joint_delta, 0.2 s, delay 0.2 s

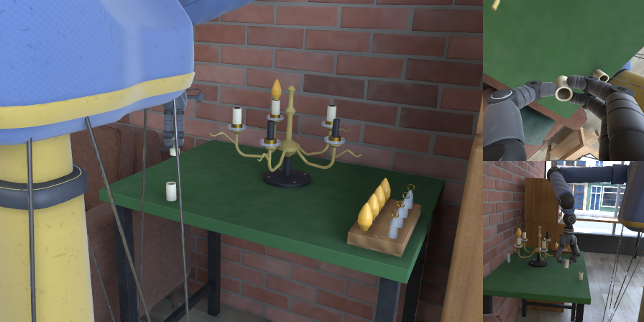R joints 88 1 -116 115 -66 -13 -16, 476 144 122, 0 1 -100, -79 -61 -1, 16, tips 0 -22 158, 15 14 160, -15 18 160. Torso joints 839. Base. Camera -544 -728 520, 80 51 -32, 54 -84 2

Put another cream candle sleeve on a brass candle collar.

R552603511577491529469485t500504498i500496498m500494497 B500500500
